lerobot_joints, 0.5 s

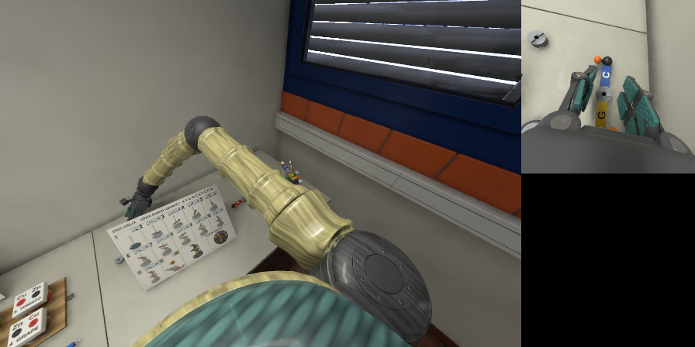R joints 96 5 34 63 12 -28 87, 920 104 66, 12 63 -76, 98 -19 0, 46. Torso joints 787. Base. Head -42 43. Camera 111 -56 840, 54 -49 -68, -67 -74 0
{"j1.pos": 95.8, "j2.pos": 5.1, "j3.pos": 33.7, "j4.pos": 63.2, "j5.pos": 12.3, "j6.pos": -27.9, "j7.pos": 87.5, "grip.pos": 41, "t1.pos": 786.6, "forward.pos": 0.0, "left.pos": 0.0, "turn_left.pos": 0.0, "pan.pos": -42.0, "tilt.pos": 43.0}

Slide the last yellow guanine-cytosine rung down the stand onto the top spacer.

{"j1.pos": 92.6, "j2.pos": 4.1, "j3.pos": 33.9, "j4.pos": 60.0, "j5.pos": 12.4, "j6.pos": -28.0, "j7.pos": 86.4, "grip.pos": 41, "t1.pos": 786.7, "forward.pos": 0.0, "left.pos": 0.1, "turn_left.pos": 0.0, "pan.pos": -42.0, "tilt.pos": 43.0}
